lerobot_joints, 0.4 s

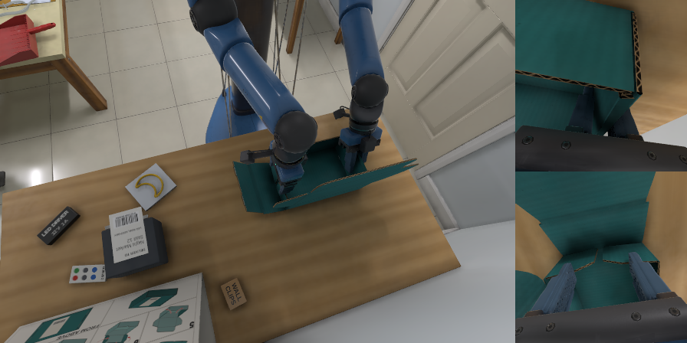R joints -13 17 78 0 -94 -76, 527 -109 83, 2 1 -100, -100 2 -2, 72. L joints -14 2 84 -7 -55 16, 544 120 39, 52 -3 -85, 2 100 -2, 22. Torso joints 786. Base. Camera 712 -263 699, -32 15 -93, 29 95 6
{"right_j1.pos": -13.2, "right_j2.pos": 16.8, "right_j3.pos": 78.3, "right_j4.pos": 0.2, "right_j5.pos": -94.1, "right_j6.pos": -75.8, "right_grip.pos": 77, "left_j1.pos": -14.3, "left_j2.pos": 2.0, "left_j3.pos": 83.7, "left_j4.pos": -7.1, "left_j5.pos": -55.2, "left_j6.pos": 15.9, "left_grip.pos": 23, "t1.pos": 785.5, "forward.pos": 0.0, "left.pos": 0.0, "turn_left.pos": 0.0}

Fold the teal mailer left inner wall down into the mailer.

{"right_j1.pos": -12.9, "right_j2.pos": 17.6, "right_j3.pos": 74.4, "right_j4.pos": 0.3, "right_j5.pos": -92.2, "right_j6.pos": -76.2, "right_grip.pos": 78, "left_j1.pos": -14.5, "left_j2.pos": 2.8, "left_j3.pos": 82.5, "left_j4.pos": -8.4, "left_j5.pos": -55.4, "left_j6.pos": 16.5, "left_grip.pos": 0, "t1.pos": 784.3, "forward.pos": 0.0, "left.pos": 0.0, "turn_left.pos": 0.0}
